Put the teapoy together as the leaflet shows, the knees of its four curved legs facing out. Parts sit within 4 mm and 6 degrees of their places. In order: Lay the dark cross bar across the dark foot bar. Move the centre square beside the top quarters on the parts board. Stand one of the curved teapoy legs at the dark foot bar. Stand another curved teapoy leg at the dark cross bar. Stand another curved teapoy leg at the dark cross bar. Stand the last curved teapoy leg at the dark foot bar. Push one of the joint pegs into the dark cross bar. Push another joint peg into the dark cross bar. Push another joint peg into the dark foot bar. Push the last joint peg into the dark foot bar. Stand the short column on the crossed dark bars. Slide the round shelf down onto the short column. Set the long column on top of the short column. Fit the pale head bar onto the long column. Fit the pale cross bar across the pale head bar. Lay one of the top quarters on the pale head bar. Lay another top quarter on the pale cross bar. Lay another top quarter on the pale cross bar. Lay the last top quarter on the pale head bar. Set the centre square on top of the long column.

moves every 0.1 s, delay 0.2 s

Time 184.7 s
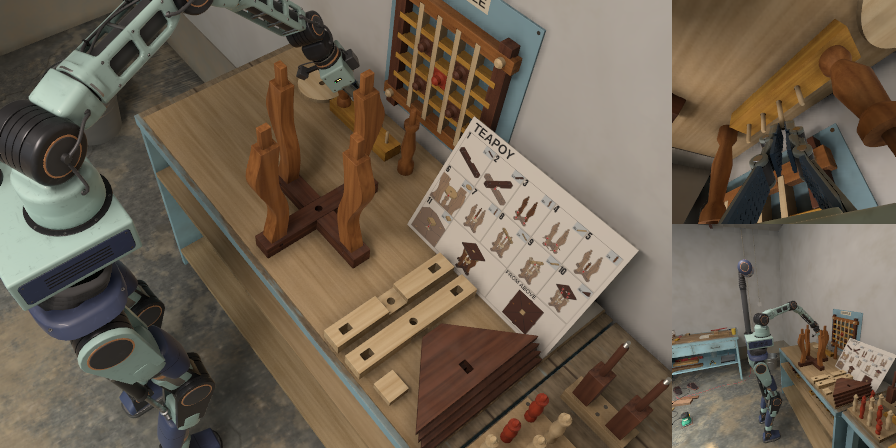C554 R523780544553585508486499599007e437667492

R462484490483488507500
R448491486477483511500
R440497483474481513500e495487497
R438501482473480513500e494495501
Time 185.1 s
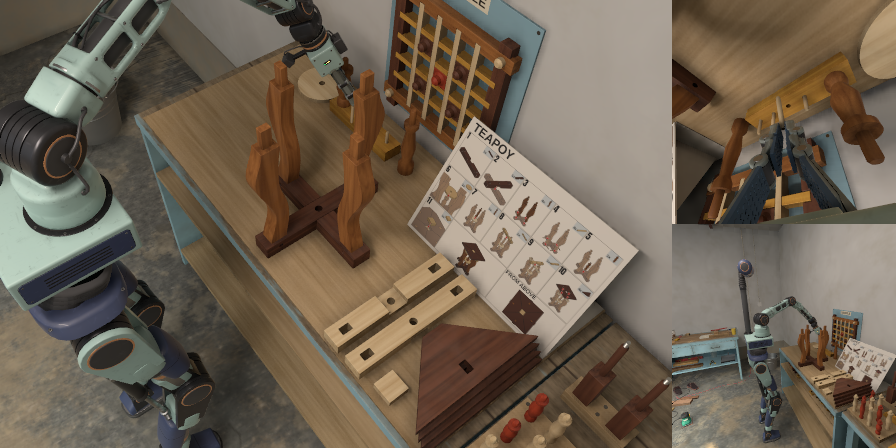C554 R510771540546589499472515595007e434656490

R439506480472478514500e492503506
R440511477472477515500
R443515473472476516500
R448518468472475516500
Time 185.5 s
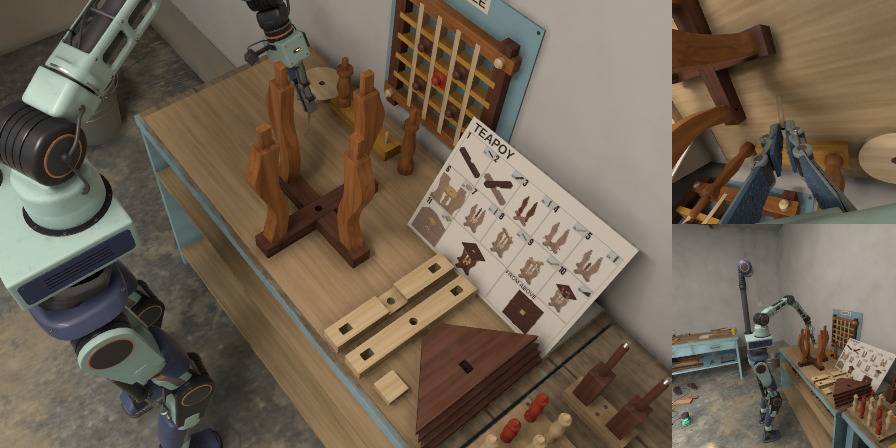C554 R484772533532591475439540569007e431652491

R456521462473474516500
R463524454472472516500
R473525449473470515500
R480525446474470513500
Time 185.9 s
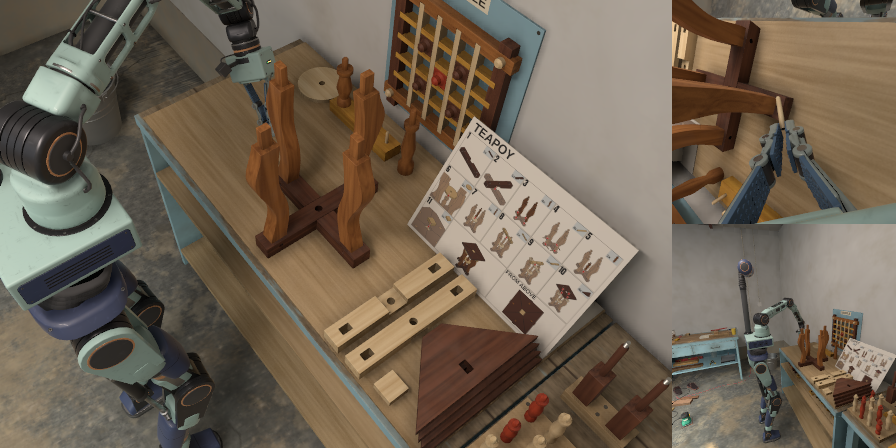C554 R463781518526583450412541522007e427658495

R486526446475470512500
R491527446475471511500
R494524454478475508500e489530510
R496521462482479506500
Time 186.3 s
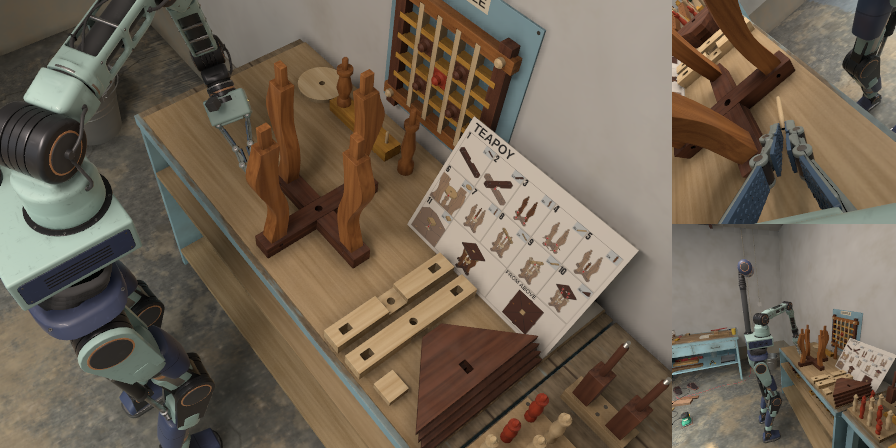C554 R455792495538566435408520466007e423667500

R497515474488485504500
R498509484493491503500
R499503493
R500500498499500500500
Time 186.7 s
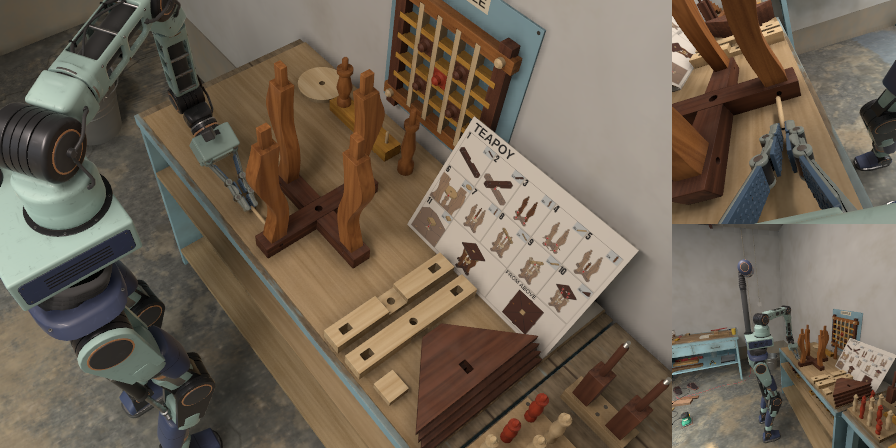C554 R453800480552554434421502439007e418678504

hold
R500500500500500500500
hold
R502501499501501500500
R504502498
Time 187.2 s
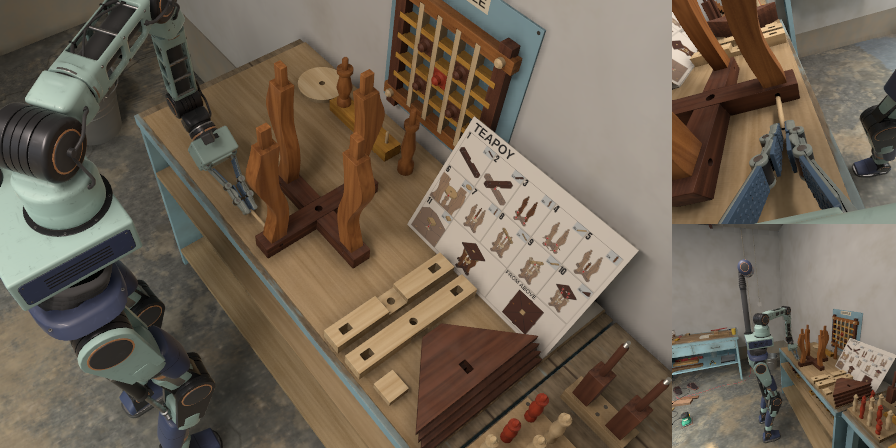C554 R453801479553553433422500438007e417679504

R505501496501501501500
R506501493
R508500490
R510500488
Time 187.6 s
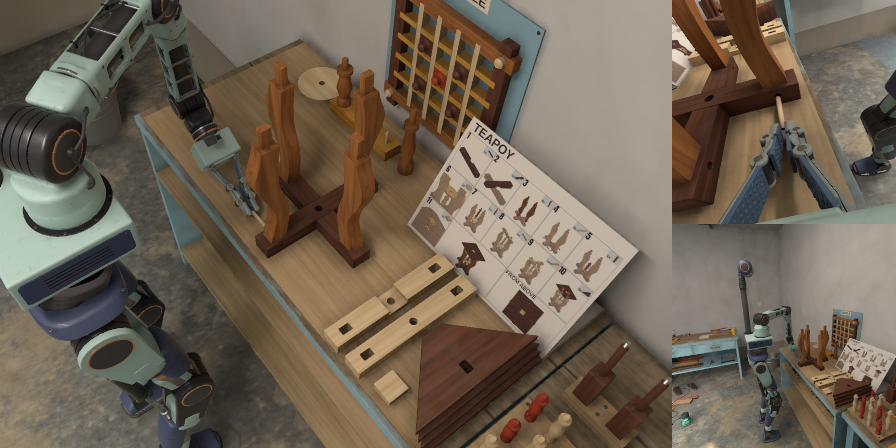C554 R454801478552554433421500439007e419679504

R511500487
R511500486
R511500487
R510500488
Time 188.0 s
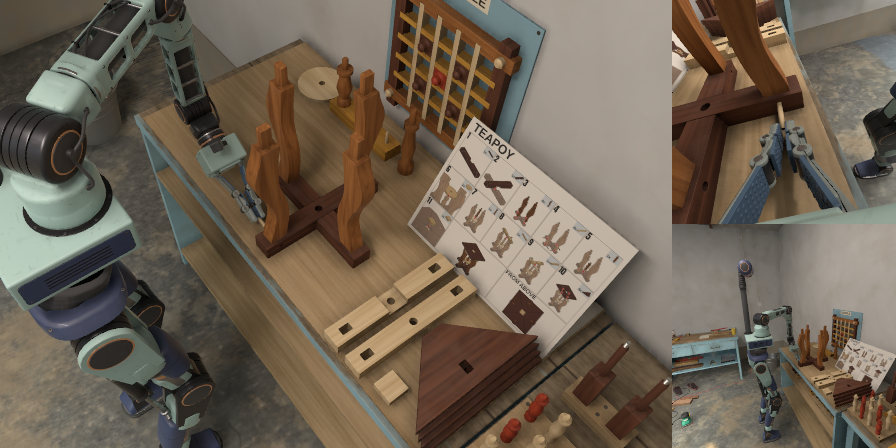C554 R458801473551554434421500439007e421678503

R508500489
R506500492
hold
R501500499
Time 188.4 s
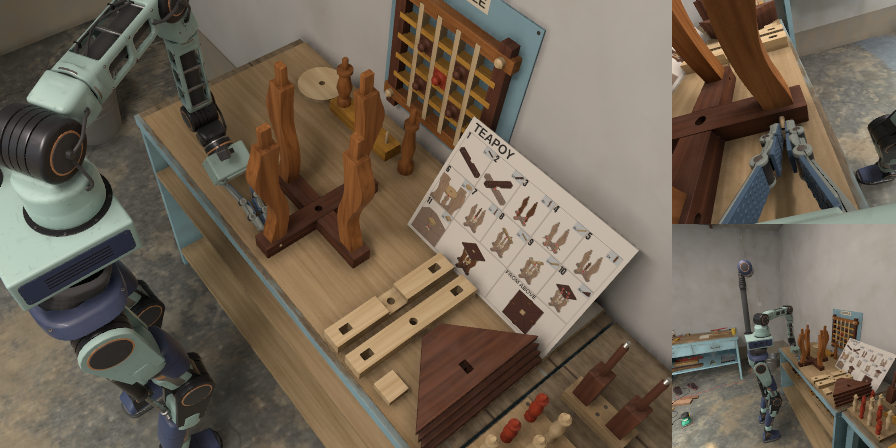C554 R463801468551554434421500439007e423677502

R500500500
hold
R500500500500500500510
hold
hold
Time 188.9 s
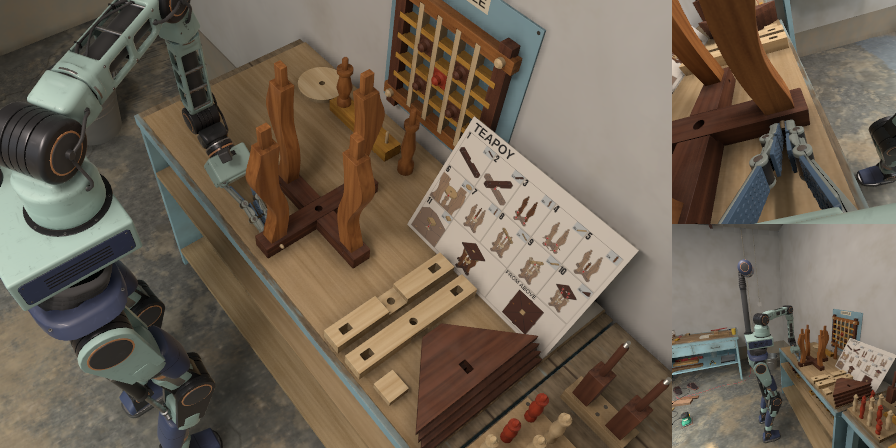C554 R463801467551554433421500439007e424677502

hold
hold
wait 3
R498496502
R496491506
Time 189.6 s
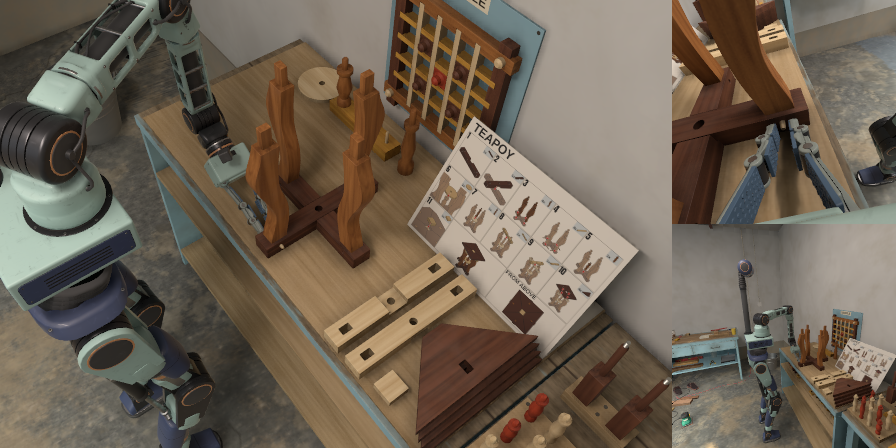C554 R463801467551554434421500439017e424677502

R492482510
R490473513
R492460511
R496449506
